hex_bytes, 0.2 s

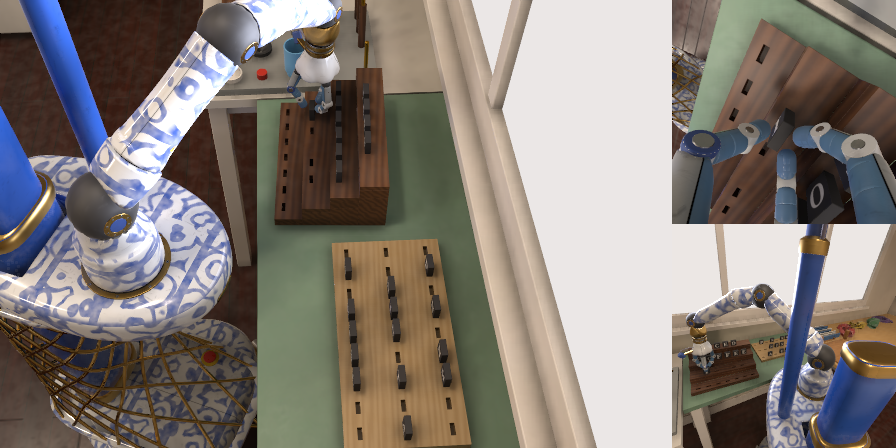R -38 1116 1130, -8 100 -1, 100 8 0, 21, tips 0 -22 147, 13 11 144, -13 10 144. Base. Camera 1218, 1 81 58, 100 -1 0

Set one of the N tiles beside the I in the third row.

79C8036707FE8017F2CC480080080080D7FB8087F47FB808800800800
